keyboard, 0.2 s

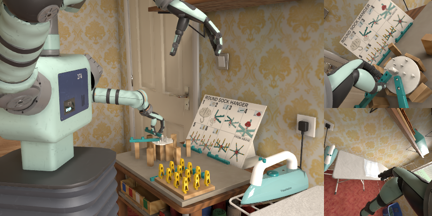R 73 29 760, 0 100 0, 98 0 -20, 81, tips 13 -10 103, 18 89 104, 3 90 105. L -34 439 1536, -3 100 4, -86 0 -52, 9, tips 13 -29 105, 18 -50 105, 3 -50 106. Base. Camera 567, -1 20 98, 100 3 0

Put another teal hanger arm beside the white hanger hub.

L> f3 w2 i1 e1 x9
